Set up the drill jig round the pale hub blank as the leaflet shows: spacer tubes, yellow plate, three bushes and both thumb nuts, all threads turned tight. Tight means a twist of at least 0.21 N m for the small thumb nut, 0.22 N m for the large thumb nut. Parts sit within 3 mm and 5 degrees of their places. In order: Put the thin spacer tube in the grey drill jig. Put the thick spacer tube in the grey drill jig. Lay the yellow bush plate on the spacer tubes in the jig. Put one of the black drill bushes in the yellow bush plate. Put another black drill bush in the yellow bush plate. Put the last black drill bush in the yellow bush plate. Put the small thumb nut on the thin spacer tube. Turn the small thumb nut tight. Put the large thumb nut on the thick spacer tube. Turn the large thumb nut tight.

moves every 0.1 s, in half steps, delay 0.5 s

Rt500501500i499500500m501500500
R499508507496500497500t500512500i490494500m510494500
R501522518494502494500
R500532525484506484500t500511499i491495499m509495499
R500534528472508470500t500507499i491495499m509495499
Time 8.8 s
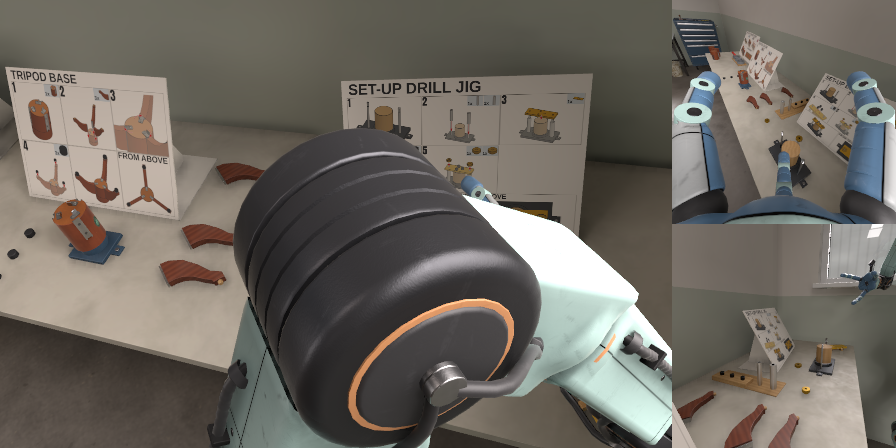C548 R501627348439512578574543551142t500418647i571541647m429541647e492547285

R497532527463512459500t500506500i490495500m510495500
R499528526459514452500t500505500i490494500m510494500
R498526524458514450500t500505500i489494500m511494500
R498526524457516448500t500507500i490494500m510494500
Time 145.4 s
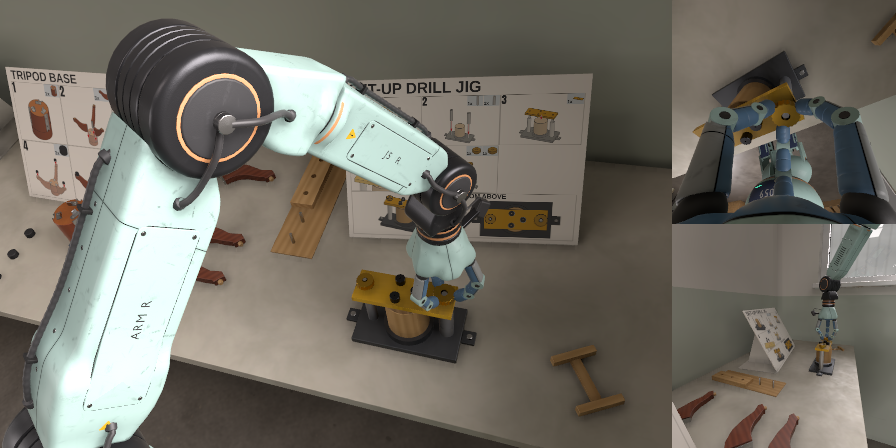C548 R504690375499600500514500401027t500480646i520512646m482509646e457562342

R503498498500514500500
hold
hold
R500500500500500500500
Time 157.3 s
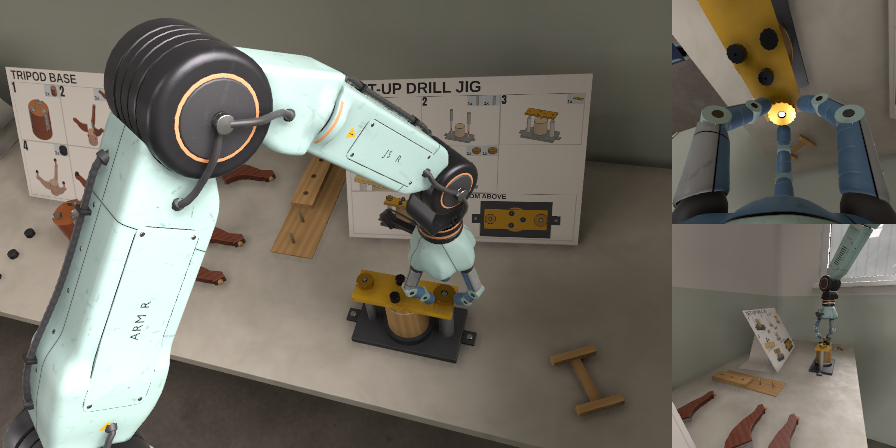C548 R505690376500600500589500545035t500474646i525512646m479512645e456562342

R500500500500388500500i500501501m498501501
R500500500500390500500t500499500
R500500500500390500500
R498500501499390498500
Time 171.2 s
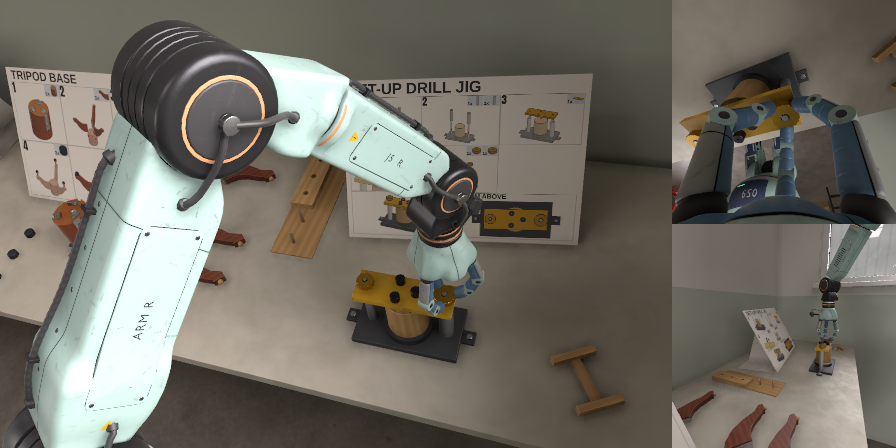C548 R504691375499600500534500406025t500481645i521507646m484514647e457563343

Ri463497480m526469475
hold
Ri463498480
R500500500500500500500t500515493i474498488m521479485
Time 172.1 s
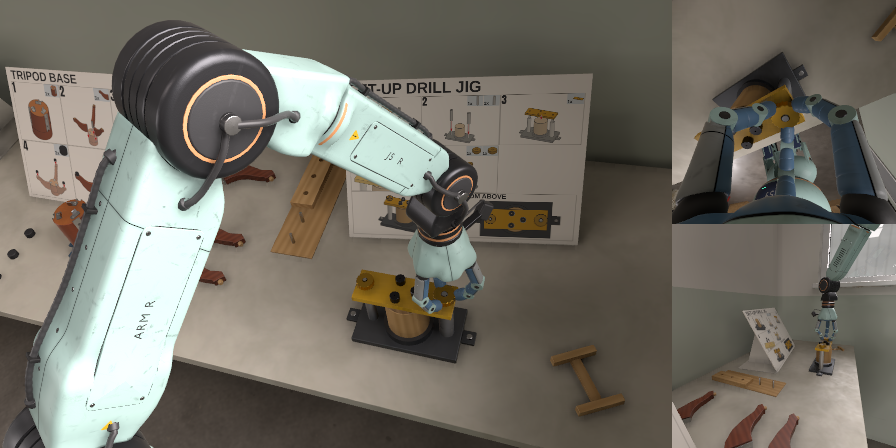C548 R504691376499600499519499402025t500482645i520507646m484515647e457563343

R500484500500482500500t500469501i523517500m473511499
R500474500500480500500t500463500i530521500m468515499
R499466498503478496500t500462500i532521500m467517499
R499456498511484487500t500473501i527516500m473514500
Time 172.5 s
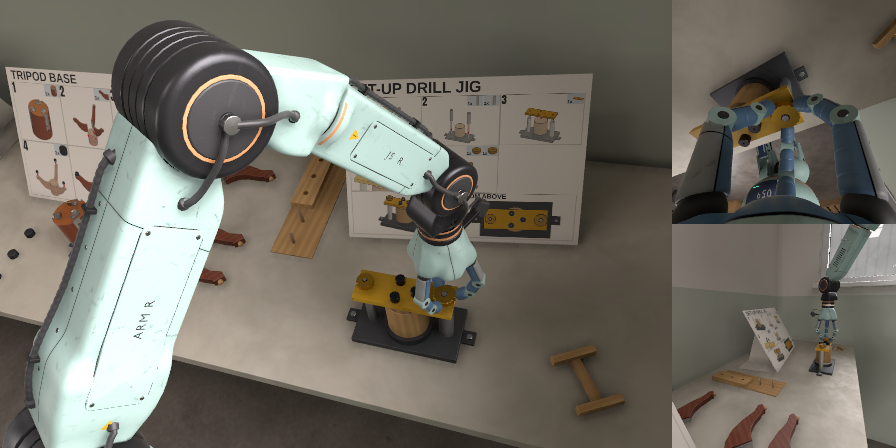C548 R504691376499600499527499404030t500479646i523508647m482516647e457563343

R499450498520490475500t500483500i517510499m482509499
R497450499530490464500
R494448497531488462500t500496499
R485438486517484472500
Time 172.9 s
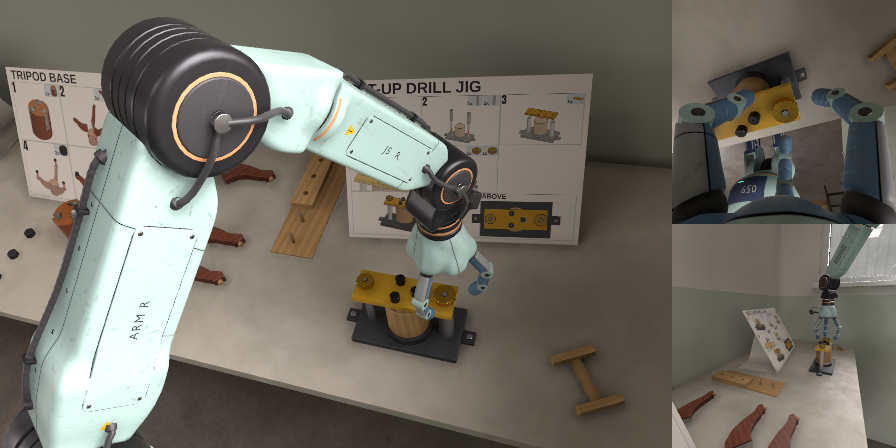C548 R504688376499600499541499409085t500448647i544524647m457526647e456561342

R471432473502478483500
R448444456496476489500
R432462444495476491500
R440478451497484495500
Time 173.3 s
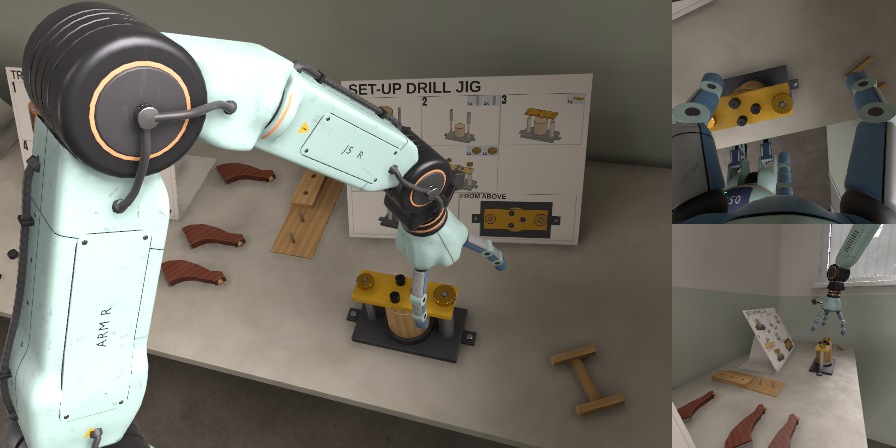C548 R505677376517598514551504414142t500420647i571540647m430541646e445551334

R459490468497492499500
R480498486
hold
R502500499500500500500
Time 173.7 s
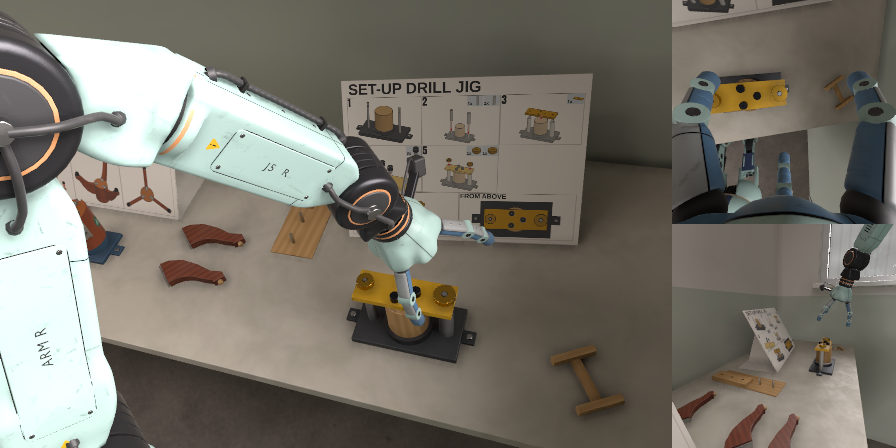C548 R498664370529593524564500423142t500418646i571540647m429541646e430542322

R502500499
hold
hold
hold
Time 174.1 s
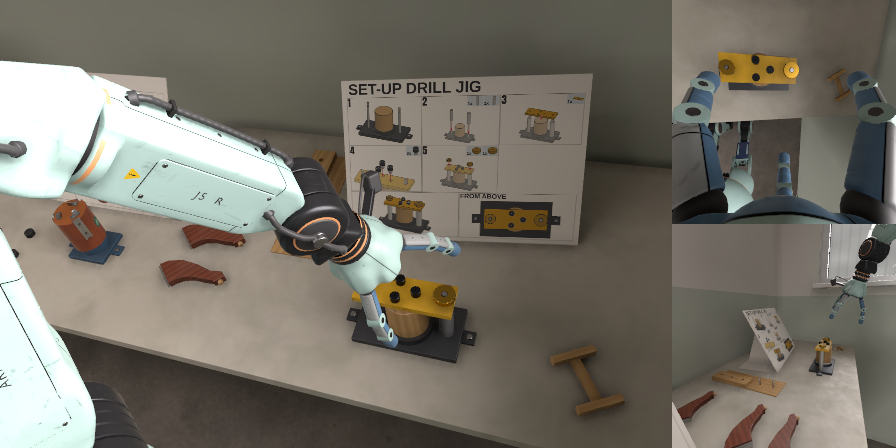C548 R489661363530592525570497428142t500418646i571540647m429541646e420539314

hold
hold
hold
hold
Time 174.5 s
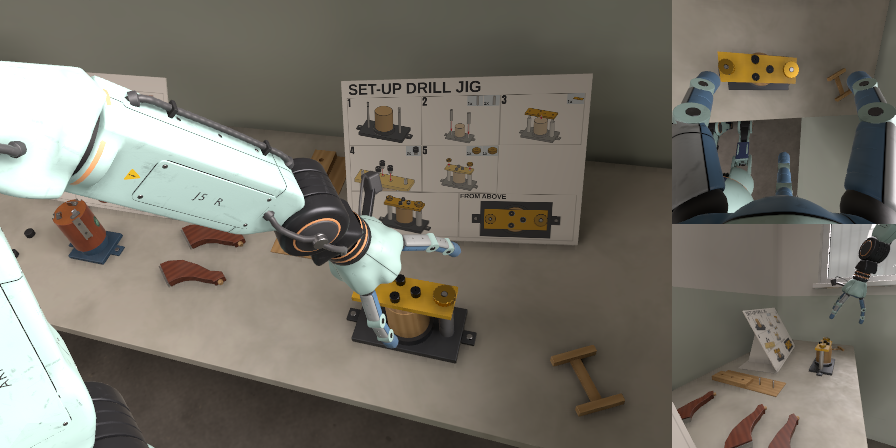C548 R489661363530592525570497428142t500418646i571540647m429541646e420539314

hold
hold
hold
hold
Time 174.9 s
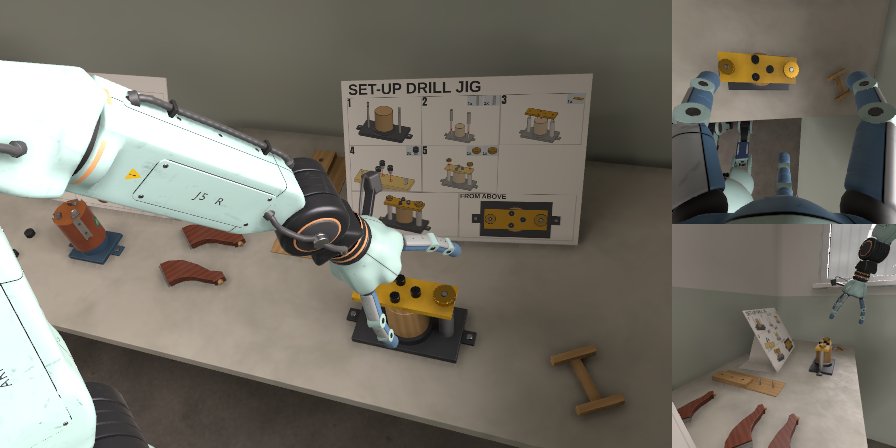C548 R489661363530592525570497428142t500418646i571540647m429541646e420539314

hold
hold
hold
hold
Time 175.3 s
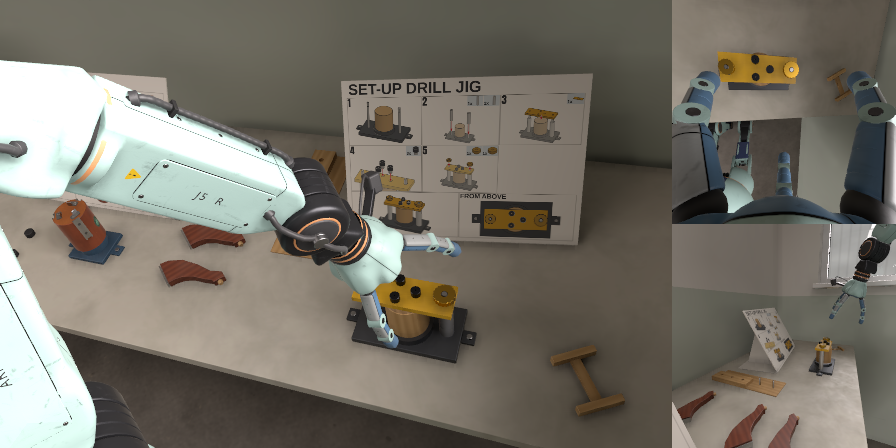C548 R489661363530592525570497428142t500418646i571540647m429541646e420539314

done
